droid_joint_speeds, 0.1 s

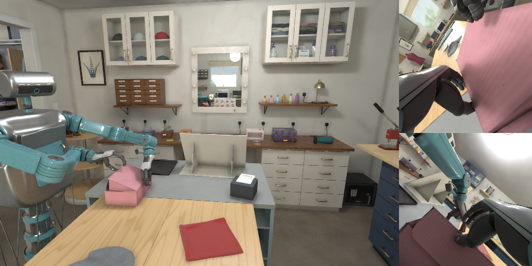R joints 76 3 -102 114 -8 -101 97, 448 91 145, 62 13 -78, 76 16 63, 38, tips 15 22 124, 21 75 125, 4 75 125. L joints 72 23 -66 60 93 -64 -63, 595 107 62, 14 0 -99, -8 100 -1, 42, tips 15 -22 124, 20 -78 125, 4 -80 125. Torso joints 347. Base. Camera 1005 -979 585, -12 97 -22, 99 12 -1

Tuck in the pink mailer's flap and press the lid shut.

[0.23, 0.45, -0.43, 0.60, -0.42, 0.39, 0.18, 0.47, 0.003, -0.026, -0.001, 0.000, 0.000, 0.000, 0.000, 0.000, 0.000, -0.01, 0.01, 0.01, -0.01, 0.01, 0.00, -0.02, 0.46, 0.001, 0.016, -0.002, 0.000, 0.000, 0.000, 0.000, 0.000, 0.000, 0.001, 0.000, 0.000, 0.00]
